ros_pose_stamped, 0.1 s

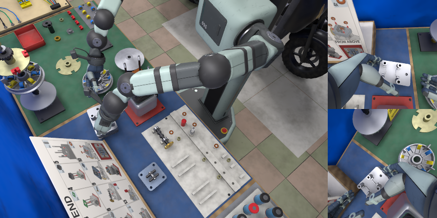R 637 0 126, 29 84 -46, 23 -52 -82, 81, tips 13 -10 103, 17 88 105, 4 90 105, -11 91 102. L 645 104 124, -12 -68 -72, -64 -50 58, 81, tips 12 10 103, 18 -90 104, 3 -90 105, -10 -90 102. Base. Camera 651 533 880, -26 -41 -88, -88 47 4
right_pose: {position: {x: 0.6365, y: 0.0003, z: 0.1260}, orientation: {x: -0.853, y: -0.031, z: -0.186, w: 0.487}}
right_gripper: {position: 0.0806}
right_thumb: {thumb_x: 0.0127, thumb_y: -0.0105, thumb_z: 0.1030}
right_index: {index_x: 0.0174, index_y: 0.0880, index_z: 0.1046}
right_middle: {middle_x: 0.0036, middle_y: 0.0898, middle_z: 0.1054}
right_ring: {ring_x: -0.0109, ring_y: 0.0905, ring_z: 0.1024}
left_pose: {position: {x: 0.6452, y: 0.1042, z: 0.1242}, orientation: {x: 0.863, y: -0.339, z: 0.074, w: 0.366}}
left_gripper: {position: 0.0806}
left_thumb: {thumb_x: 0.0123, thumb_y: 0.0101, thumb_z: 0.1032}
left_index: {index_x: 0.0175, index_y: -0.0896, index_z: 0.1040}
left_middle: {middle_x: 0.0034, middle_y: -0.0897, middle_z: 0.1053}
left_ring: {ring_x: -0.0101, ring_y: -0.0905, ring_z: 0.1021}
base: {forward: 0.0000, left: 0.0000, turn_left: 0.000}

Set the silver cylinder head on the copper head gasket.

right_thumb: {thumb_x: 0.0128, thumb_y: -0.0106, thumb_z: 0.1030}
right_index: {index_x: 0.0175, index_y: 0.0893, index_z: 0.1037}
right_middle: {middle_x: 0.0036, middle_y: 0.0894, middle_z: 0.1046}
right_ring: {ring_x: -0.0109, ring_y: 0.0907, ring_z: 0.1025}
left_pose: {position: {x: 0.6441, y: 0.1085, z: 0.1246}, orientation: {x: 0.867, y: -0.286, z: 0.082, w: 0.399}}
left_thumb: {thumb_x: 0.0123, thumb_y: 0.0103, thumb_z: 0.1032}
left_index: {index_x: 0.0183, index_y: -0.0891, index_z: 0.1042}
left_middle: {middle_x: 0.0034, middle_y: -0.0897, middle_z: 0.1049}
left_ring: {ring_x: -0.0102, ring_y: -0.0904, ring_z: 0.1021}
base: {forward: 0.0000, left: 0.0002, turn_left: 0.000}
